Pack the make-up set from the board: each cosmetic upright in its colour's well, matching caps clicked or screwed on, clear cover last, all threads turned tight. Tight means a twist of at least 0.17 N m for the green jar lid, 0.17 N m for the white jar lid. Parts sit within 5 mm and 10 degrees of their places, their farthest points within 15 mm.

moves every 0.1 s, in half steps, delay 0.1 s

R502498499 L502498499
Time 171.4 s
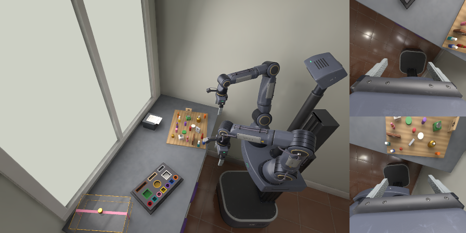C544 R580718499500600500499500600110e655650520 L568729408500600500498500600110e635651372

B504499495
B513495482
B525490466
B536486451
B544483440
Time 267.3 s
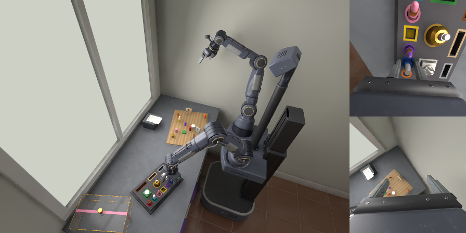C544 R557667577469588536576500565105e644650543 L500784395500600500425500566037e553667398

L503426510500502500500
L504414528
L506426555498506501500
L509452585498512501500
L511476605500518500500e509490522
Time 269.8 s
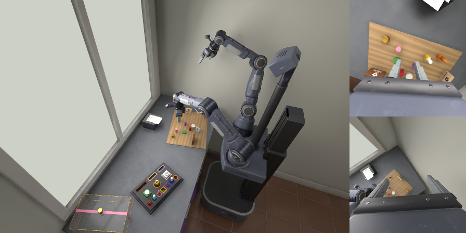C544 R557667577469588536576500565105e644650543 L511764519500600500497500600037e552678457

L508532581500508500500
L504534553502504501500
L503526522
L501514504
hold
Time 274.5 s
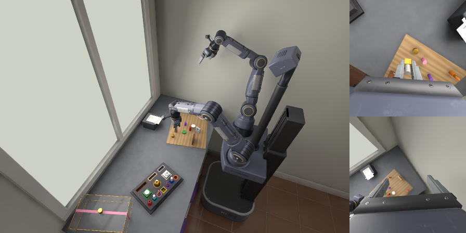C544 R557667577469588536576500565105e644650543 L503760482500600500471500596018e553666434

L482500388498482501500
L482500386498480501500
L482498386500480500500
L482498388500482500500
L484498386500482500500
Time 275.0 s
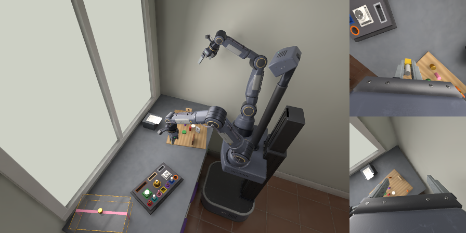C544 R557667577469588536576500565105e644650543 L498760452500600500454500589018e556662419

L484498388500482500500
L482498388498482501500
L482500388498480501500
L482498388500480500500
L482498388500482500500
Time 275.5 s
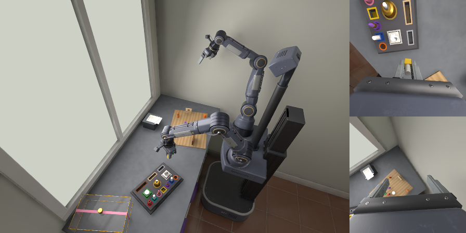C544 R557667577469588536576500565105e644650543 L494760423500600500440500580018e558660408

L482498386498482501500
L483502390498482501500
L482506386500482500500
L484516392500486500500
L485530398500490500500
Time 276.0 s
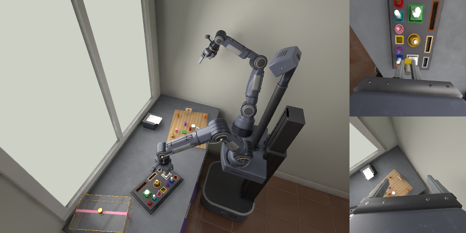C544 R557667577469588536576500565105e644650543 L489761393501600500428500569018e557663399

L489550424
L494570460
L499566490499500502500
L502540501
L502516501
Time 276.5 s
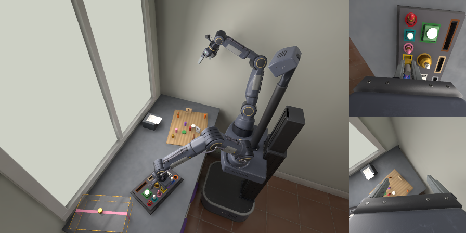C544 R557667577469588536576500565105e644650543 L486775380500600500426500567018e550672394

L502506501
hold
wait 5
L504498501
hold
L502496501
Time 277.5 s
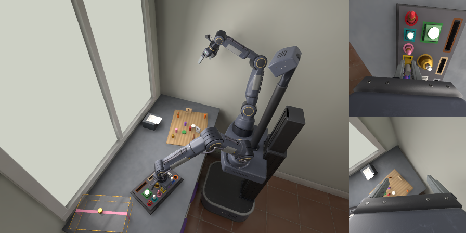C544 R557667577469588536576500565105e644650543 L487777380500600500426500567018e549672394

hold
hold
L502516501
L502532501500498500500e489516491
L502532499e489516491
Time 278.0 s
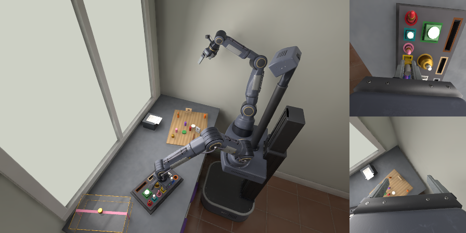C544 R557667577469588536576500565105e644650543 L487778380500600500426500567018e548673394

L502520499
L502510501501500502500
hold
L502498499
hold
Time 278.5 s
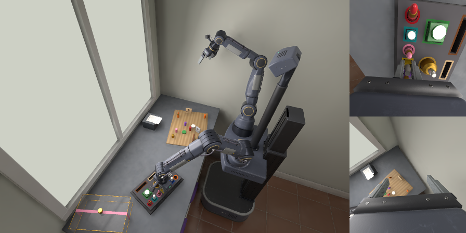C544 R557667577469588536576500565105e644650543 L487783380499600500425500566018e547675393

hold
hold
L502498501500500500515
hold
hold
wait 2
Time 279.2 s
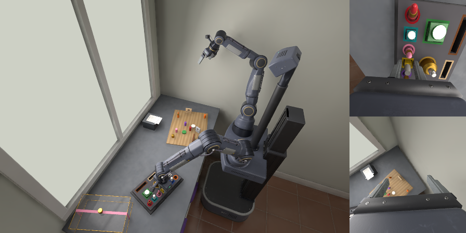C544 R557667577469588536576500565105e644650543 L487783380500600500425500566033e547675393

hold
L502482499
L502450499
L503424510
L505412530500502500500
L510424560500506500500
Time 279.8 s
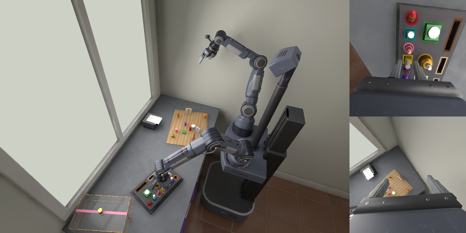C544 R557667577470588536576500565105e644650543 L487775381499600500425500566033e550671393

L514452588498508501500
L516476608498512501500
L518490614499516502500
L518496614499518502500
L518498612497518503500
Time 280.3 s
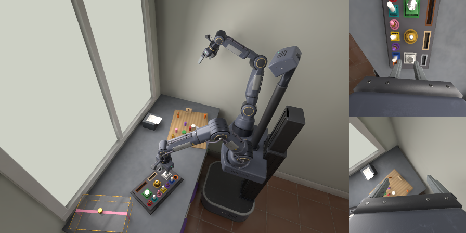C544 R557667577470588536576500565105e644650543 L490763404498600499431500573033e557663401

L518498612497520503500
L518498614499520502500
L516498614499518502500
L516498612499518502500
L518498612499518504500
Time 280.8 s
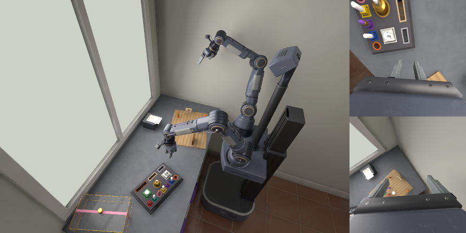C544 R557667577469588536576500565105e644650543 L494763434495600497445500583033e557661412

L518498614499520504500
L518498614499520502500
L516498612499518502500
L516498614499518504500
L518498612499518504500e490518555
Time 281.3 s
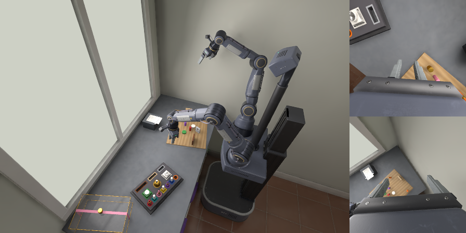C544 R557667577469588536576500565105e644650543 L498763464492600496460500592033e556662427

L518498612501518504500e490522557
L516498612501518504500e494526562
L516498614499520504500
L516498612499520504500
L517498610501520504500
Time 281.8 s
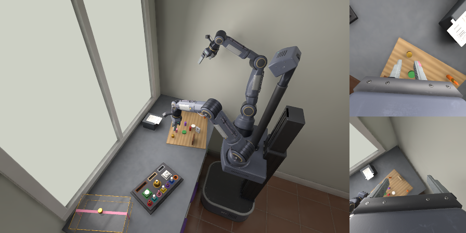C544 R557667577469588536576500565105e644650543 L502763495488599497476500597033e554668443

L517498610501518504500
L518500612501518504500
L516500614499518504500
L516502612499518504500
L517504610501516504500
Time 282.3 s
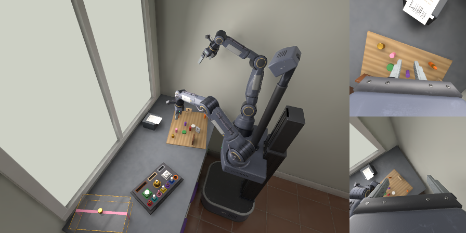C544 R557667577469588536576500565105e644650543 L506763525484599499493500600033e555680463

L515514602502512501500
L512524586502506501500
L510530560
L506524527
L501514504
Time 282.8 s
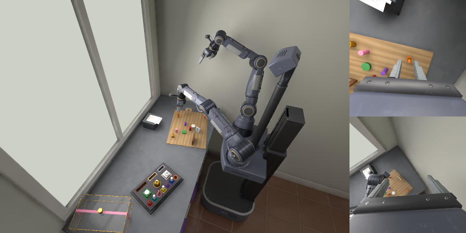C544 R557667577469588536576500565105e644650543 L509768549483599500502500600033e559701482

hold
hold
L499498498
hold
hold
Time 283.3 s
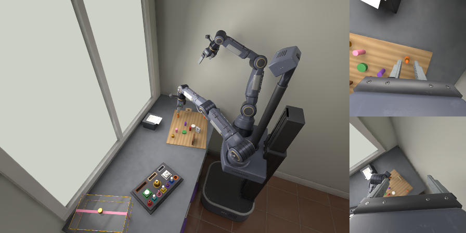C544 R557667577469588536576500565105e644650543 L509770550483599501502499600033e559703482

hold
hold
hold
L500498494
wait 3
L503524497498502501500
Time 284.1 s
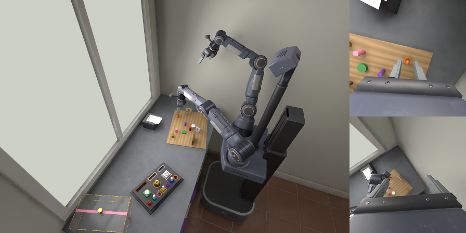C544 R557667577469588536576500565105e644650543 L509770550483599501502499600033e558703482

L503548495
L502564493
L501556496
L501542498
L501522498
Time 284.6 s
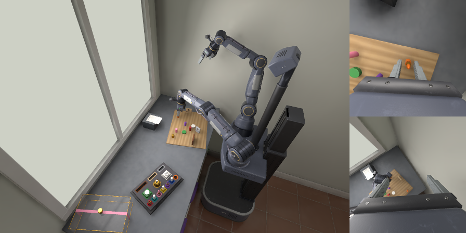C544 R557667577469588536576500565105e644650543 L509782549483599500503501600033e558707483

L501508498
hold
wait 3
L501498498500500500467
hold
hold
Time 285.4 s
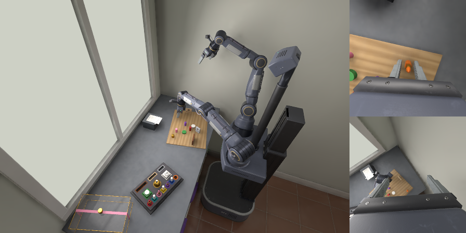C544 R557667577469588536576500565105e644650543 L509785550483598500503500600033e557708483

hold
hold
hold
L502484493
L501458489
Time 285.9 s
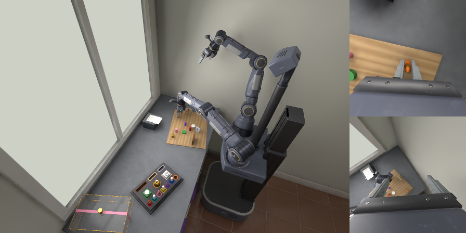C544 R557667577469588536576500565105e644650543 L509785550483599500503501600017e557708484

L501440468501498502500
L501440435500496500500
L498452406500494500500
L496468392500490500500e487410422
L497484388499488498500
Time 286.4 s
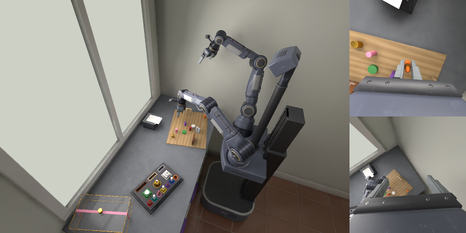C544 R557667577469588536576500565105e644650543 L509772535482598500499500600017e557689473

L500494389499490498500
L499498387499490498500
L498498385500490500500
L497500388500490500500
L499500387498488501500
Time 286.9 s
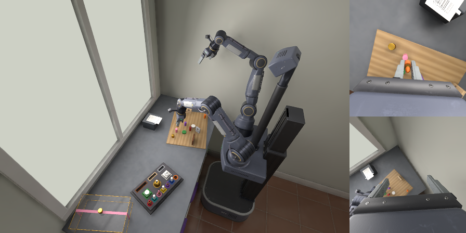C544 R557667577469588536576500565105e644650543 L508771505482598498490500599017e556672454

L498498390498488499500
L498498390499490498500
L498498390500490500500
L497500388500490500500
L498498390500490500500
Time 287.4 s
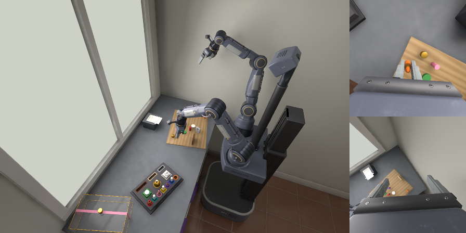C544 R557667577469588536576500565105e644650543 L507771476483598496480500598017e558663437

L498498390500490500500
L499498387498488501500
L498500390498488501500
L498500390500490500500
L499498387500490500500
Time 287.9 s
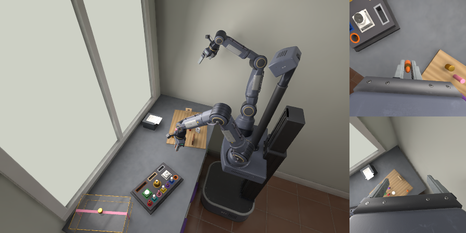C544 R557667577469588536576500565105e644650543 L506771447483598494470500595017e561658421

L499498387500490500500
L499500387500490500500
L498502390500490500500
L498504390498490499500
L497508396498492501500
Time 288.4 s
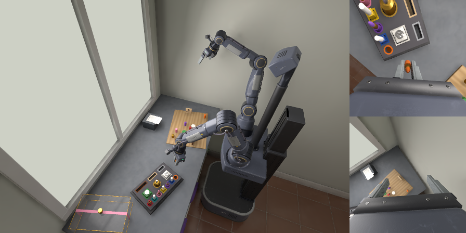C544 R557667577469588536576500565105e644650543 L506772417484598493462500592017e566656407

L498514413500496500500
L500520439
L501520470
L501512496
L502504501
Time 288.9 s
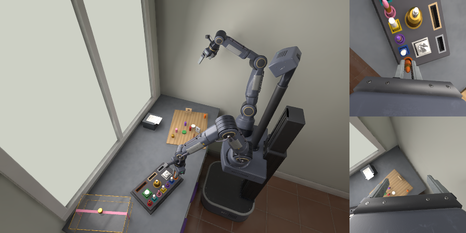C544 R557667577469588536576500565105e644650543 L505776401485599493459500591017e565658400

hold
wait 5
L502500501
hold
hold
hold
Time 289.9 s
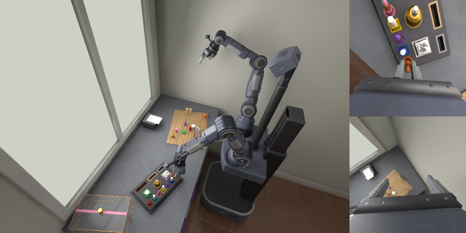C544 R557667577469588536576500565105e644650543 L505777402484598493459500591017e564658400

L501510502
L501522502
L502526499
L502522499e482512495
L502518501e484510496
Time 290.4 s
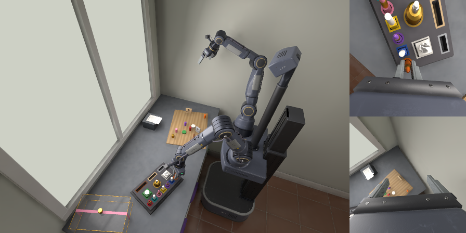C544 R557667577469588536576500565105e644650543 L505781402484598492459501591017e561660401

L502512501
L502504501
hold
L502500501
hold
hold
L502500501500500500512
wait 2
